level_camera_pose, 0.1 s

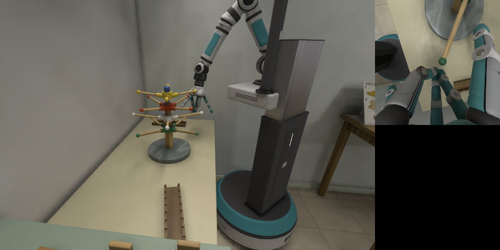R 47 379 1082, -15 97 -19, -33 13 94, 0, tips 0 -9 147, 100 -33 139, 6 1 149, -6 2 149, -104 -34 137. Base. Camera 576, 0 41 91, 100 0 0
R512595521485597481467513594000t500500500i500500500m500500500r500500500l500500500 B500500500

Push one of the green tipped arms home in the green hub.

R510596519t500506498i501500499m495499498r504499498l499500499
